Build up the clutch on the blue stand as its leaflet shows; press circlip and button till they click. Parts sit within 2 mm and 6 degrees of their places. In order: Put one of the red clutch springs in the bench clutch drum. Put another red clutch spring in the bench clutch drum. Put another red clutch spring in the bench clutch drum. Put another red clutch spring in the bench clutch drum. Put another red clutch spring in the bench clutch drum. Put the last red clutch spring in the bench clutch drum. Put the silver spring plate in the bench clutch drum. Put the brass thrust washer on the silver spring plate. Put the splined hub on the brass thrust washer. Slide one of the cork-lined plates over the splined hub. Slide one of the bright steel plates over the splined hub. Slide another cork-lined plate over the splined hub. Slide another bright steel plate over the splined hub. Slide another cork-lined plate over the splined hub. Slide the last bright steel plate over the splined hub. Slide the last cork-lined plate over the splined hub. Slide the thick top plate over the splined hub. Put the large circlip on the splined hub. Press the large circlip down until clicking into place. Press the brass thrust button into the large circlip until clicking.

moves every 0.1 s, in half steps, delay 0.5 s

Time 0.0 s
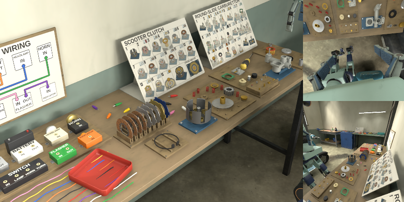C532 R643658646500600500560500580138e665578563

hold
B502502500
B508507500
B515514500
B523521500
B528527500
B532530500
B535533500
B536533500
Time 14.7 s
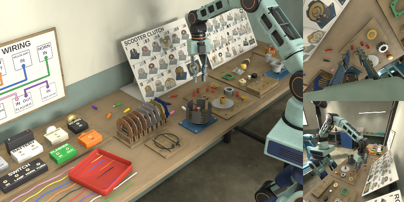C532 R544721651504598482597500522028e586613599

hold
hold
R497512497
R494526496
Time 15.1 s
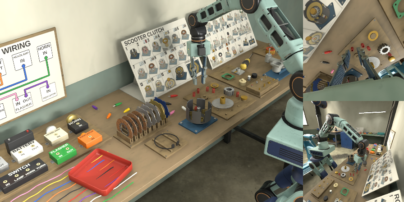C532 R544723651504598483597500522028e586614600

R494534496
R497534497
R499528498500502500500
R500518500
R500508500
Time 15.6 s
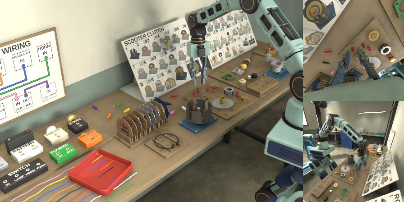C532 R544725650504598483597500522028e586614600

hold
R500500500500500500481
hold
hold
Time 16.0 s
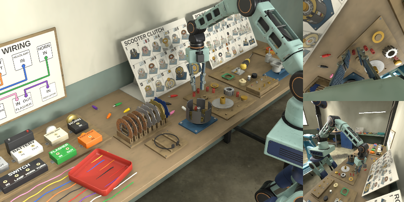C532 R543731650504598483598500522028e584617601

hold
hold
hold
R500480500
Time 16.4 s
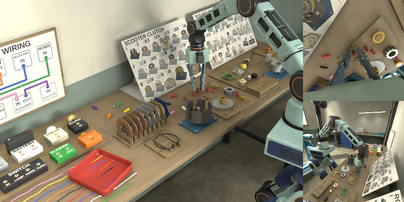C532 R543732650504598483598500522024e584618601

R500456500
R499428494
R498412486
R496420456
R496438425
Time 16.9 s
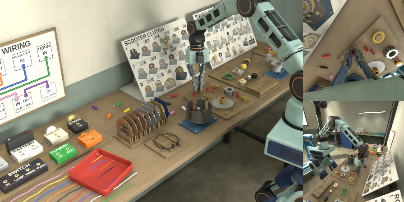C532 R543732650504598483598500522012e584618601

R493464405
R494480396
R495488393
R494488391
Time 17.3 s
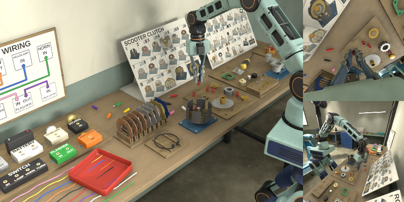C532 R543718649504599483598500522012e586610597

R492488392
R493488394
R495488393
R495490398
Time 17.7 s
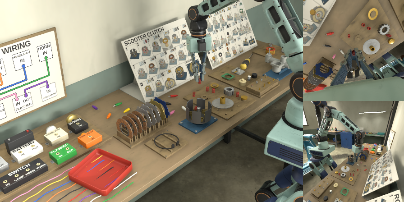C532 R542709629503599484598500521012e589597584

R494498411
R496508432
R497516462
R498518486
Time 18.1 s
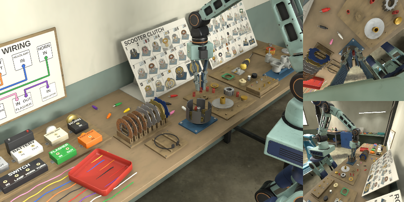C532 R541706606504599484598500521012e592588570

R499514498
hold
hold
hold
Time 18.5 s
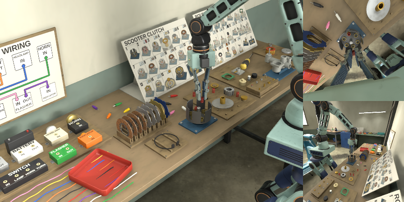C532 R540706586504599484598500521012e595583561

hold
hold
hold
R500518500
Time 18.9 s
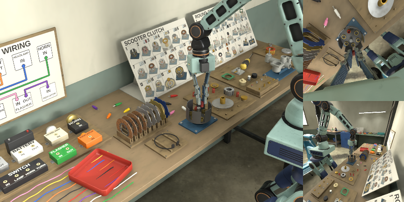C532 R540709584504598483598500521012e594584561

R500536500
R500548500
R500550500e482518528
R500546500
R500540500
R499530498
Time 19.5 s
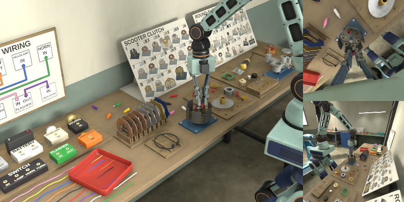C532 R540711584504598483598500521012e593584562

R500520500
R502510499
hold
hold
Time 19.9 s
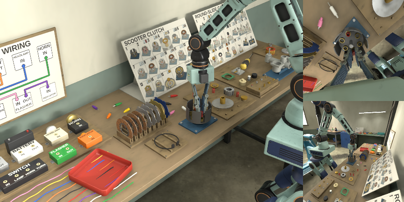C532 R540722585504598483598500521012e588588567

R500498500500500500506
hold
R498498501
hold
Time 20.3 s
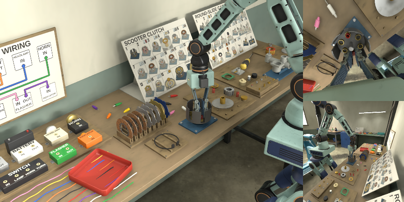C532 R540725584504598483598500522012e586590569

hold
hold
R500482500
R501458502
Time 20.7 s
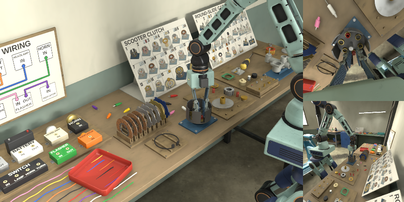C532 R540725584504598483598500522018e586590569

R501432506500496500500
R499420513500492500510
R498440536500480500500
R497474558500470500500
R496498571499464498500
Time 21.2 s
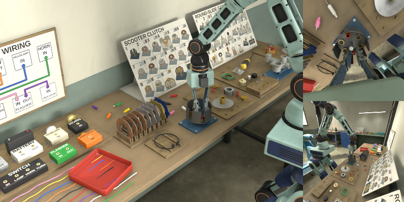C532 R539724585504598483598500521018e587589569

R498506571499464498500
R497506569500464500500
R495508570500464500500
R495508570500464500500
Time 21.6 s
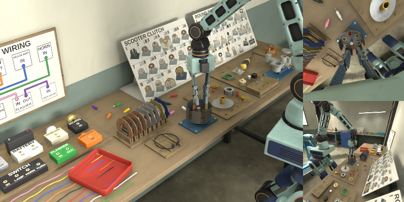C532 R539709588505599484596500529028e593585564

R497508569502464499500
R497508569503464501500
R495508568503464501500
R496506567500464500500
